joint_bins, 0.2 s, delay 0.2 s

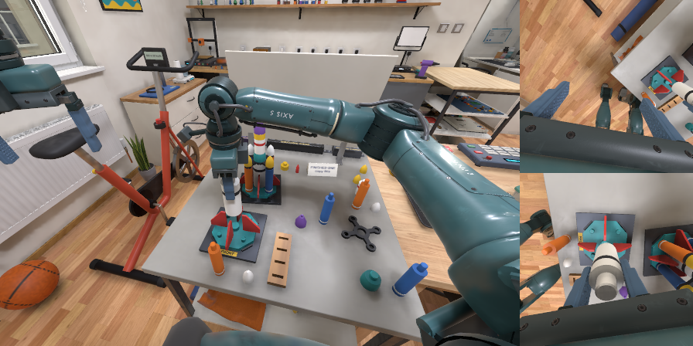R joints 91 24 -81 92 -89 99 -6, 467 -66 177, 0 0 -100, 97 -26 0, 43. L joints 120 39 -97 84 -68 104 -135, 486 218 324, 0 0 -100, 0 -100 0, 110. Torso joints 334. Base. Camera 112 -26 495, 75 -24 -62, -30 -95 0

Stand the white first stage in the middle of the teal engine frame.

127 128 127 130 127 127 129 77 128 128 128 128 128 128 128 255 128 128 128 128
